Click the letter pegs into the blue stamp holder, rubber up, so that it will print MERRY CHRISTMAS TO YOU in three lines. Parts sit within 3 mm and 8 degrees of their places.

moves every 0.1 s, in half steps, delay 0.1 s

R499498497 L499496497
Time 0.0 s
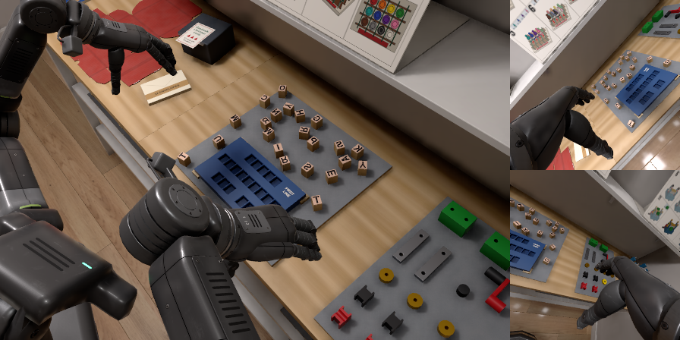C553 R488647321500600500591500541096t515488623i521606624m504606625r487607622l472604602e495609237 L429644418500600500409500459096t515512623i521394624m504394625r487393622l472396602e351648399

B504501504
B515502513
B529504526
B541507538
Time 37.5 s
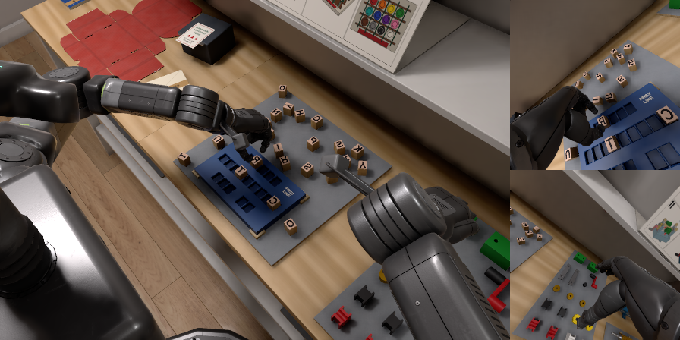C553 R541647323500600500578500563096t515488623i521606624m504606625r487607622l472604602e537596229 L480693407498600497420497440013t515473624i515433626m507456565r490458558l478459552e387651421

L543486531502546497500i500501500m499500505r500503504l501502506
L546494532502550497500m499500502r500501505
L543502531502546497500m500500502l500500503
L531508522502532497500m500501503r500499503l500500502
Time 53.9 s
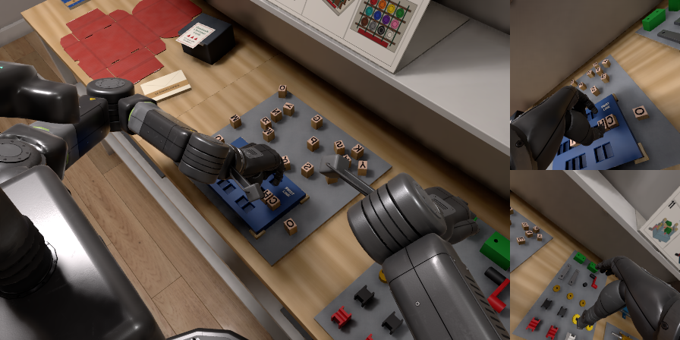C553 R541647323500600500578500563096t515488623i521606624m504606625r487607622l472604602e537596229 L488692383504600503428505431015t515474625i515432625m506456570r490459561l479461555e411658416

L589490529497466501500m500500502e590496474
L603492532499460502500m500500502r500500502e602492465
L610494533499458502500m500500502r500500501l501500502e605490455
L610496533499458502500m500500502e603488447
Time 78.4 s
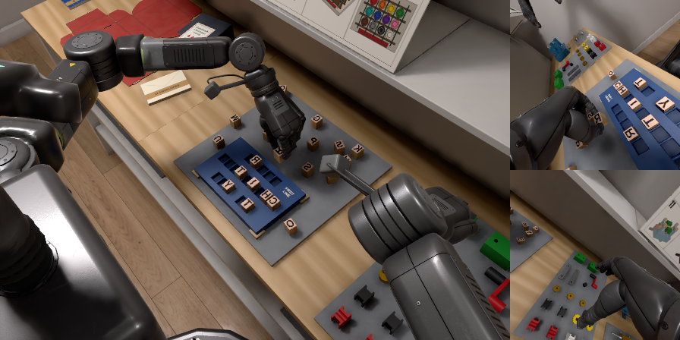C553 R541647323500600500578500563096t515488623i521606624m504606625r487607622l472604602e537596229 L492688402499600501431499572008t515469624i515437625m507456566r490459558l479461553e401634425

L480492470498422499500m500500497r500499498l500499498e440476505
L480496470498424499500
L480498470498424499500e464506498
L480500470500422500500m500499499r499498499l500499500e478534495
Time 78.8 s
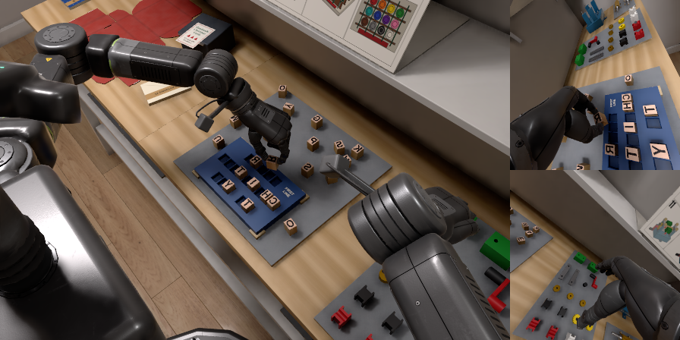C553 R541647323500600500578500563096t515488623i521606624m504606625r487607622l472604602e537597229 L488687396500600500404500527008t515469624i515437625m507456563r490459556l479460551e391631425

L479502472500418500500e494540494
L479502472500416500500
L481502473500416500500
L482502474500422500500
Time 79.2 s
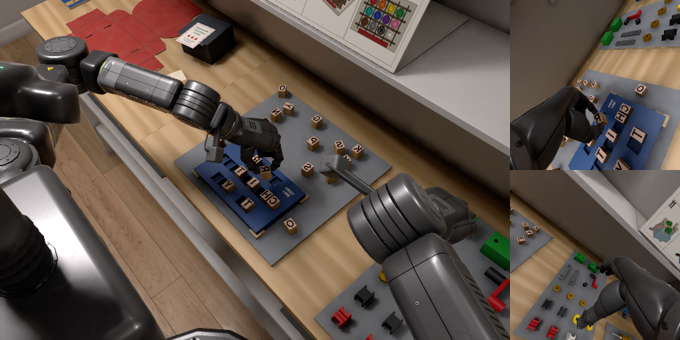C553 R541647323500600500578500563096t515488623i521606624m504606625r487607622l472604602e537596229 L483688390500600499404500471008t515469624i515437625m507455563r490457556l478459551e392638424

L485504478502434501500
L488504484502452501500
L491502491502468501500
L494502494502482501500
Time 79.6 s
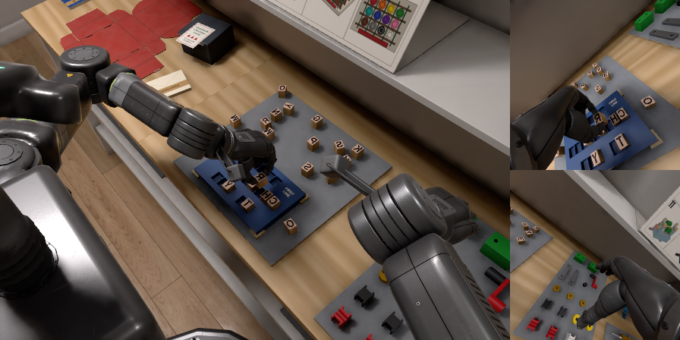C553 R541647323500600500578500563096t515488623i521606624m504606625r487607622l472604602e537596229 L481689387501600500421500439008t515469624i515437625m507455563r490457556l478459551e400643423

L497506496
L498508499
hold
L498502499
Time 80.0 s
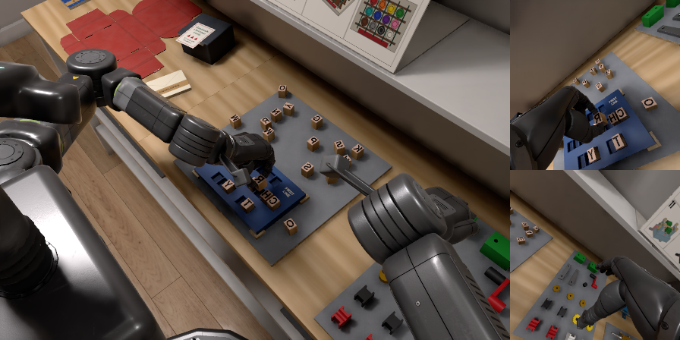C553 R541647323500600500578500563096t515488623i521606624m504606625r487607622l472604602e537596229 L481690386500600500423500437008t515469624i515437625m507455563r490457556l478459551e402644423

hold
hold
hold
L496512500498500499500
L493526501
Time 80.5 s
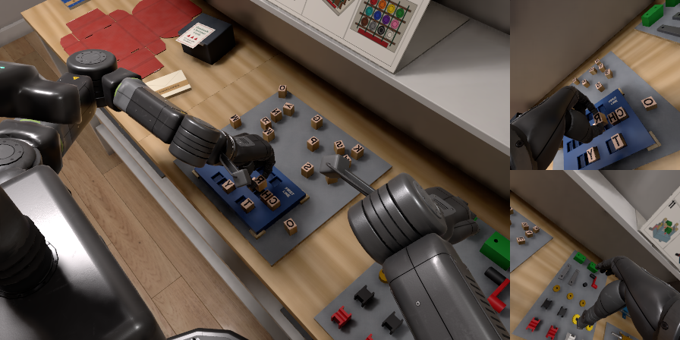C553 R541647323500600500578500563096t515488623i521606624m504606625r487607622l472604602e537596229 L481691386500600500423500437008t515469624i515437625m507455563r490457556l478459551e401645423

L492528502
L496520503
L499514502
L498510499
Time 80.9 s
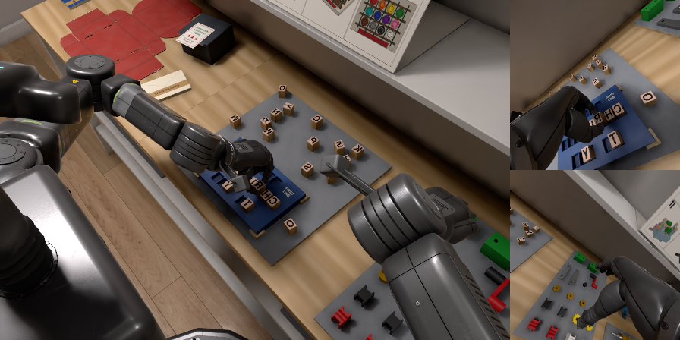C553 R541647323500600500578500563096t515488623i521606624m504606625r487607622l472604602e537596229 L480696387500600500423500437008t515469624i515437625m507455563r490457556l478459551e400647422

L499504497
hold
hold
hold
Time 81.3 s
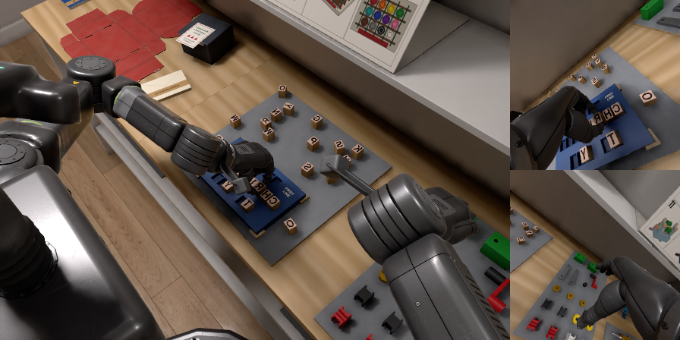C553 R541647323500600500578500563096t515488623i521606624m504606625r487607622l472604602e537596229 L480697386500600500423500437008t515469624i515437625m507455563r490457556l478459551e400648422

Lt501483495i503517495m500500502r500500501
L498500499500498500500t503471488i505529487l501500501
L498502499t504464483i507535482m500500501
Li506536481l500499500
L498506499t505465483m500500499r500500499
